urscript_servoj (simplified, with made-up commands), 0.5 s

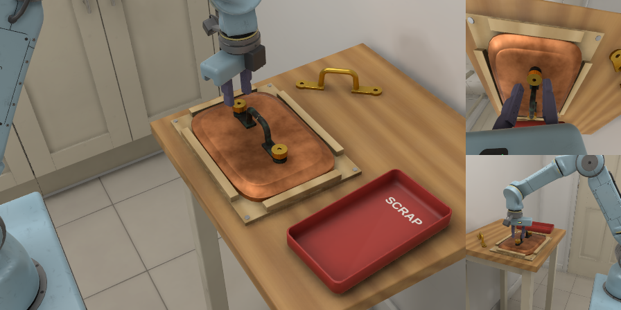R joints -10 27 -5 96 -16 67 56, 568 53 74, 0 0 -100, 94 34 0, 33. Torso joints 374. Camera 198 -744 709, 29 69 -67, 89 -45 -8
servoj([-0.1669, 0.4704, -0.0858, 1.6748, -0.2766, 1.1718, 0.9748])
rq_move(139)
set_torso([0.374])

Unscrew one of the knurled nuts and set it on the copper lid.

servoj([-0.3478, 0.4813, -0.3810, 1.6943, -0.1253, 1.1804, 1.9346])
rq_move(141)
